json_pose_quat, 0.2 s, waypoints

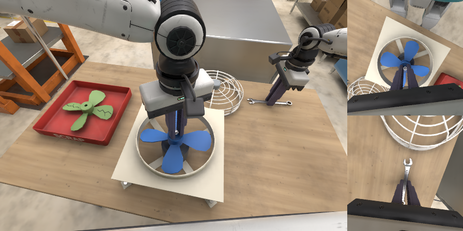R 550 -423 13, 0 0 -100, 98 -17 0, 12. L 358 -26 136, 1 0 -100, -31 95 0, 12. Base. Head -4 53. Camera 144 -5 491, 60 -4 -80, -7 -100 0
{"right": {"position": [0.550, -0.423, 0.013], "rotation": [0.001, 0.766, 0.642, 0.001], "gripper": 0.012}, "left": {"position": [0.358, -0.026, 0.136], "rotation": [0.003, -0.159, 0.987, 0.000], "gripper": 0.012}, "base": [0.000, 0.000, 0.000], "head": [-0.067, 0.927]}

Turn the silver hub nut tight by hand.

{"right": {"position": [0.550, -0.423, 0.014], "gripper": 0.000}, "left": {"position": [0.358, -0.025, 0.136], "rotation": [0.001, 0.301, 0.954, 0.000], "gripper": 0.007}, "head": [-0.053, 0.923]}
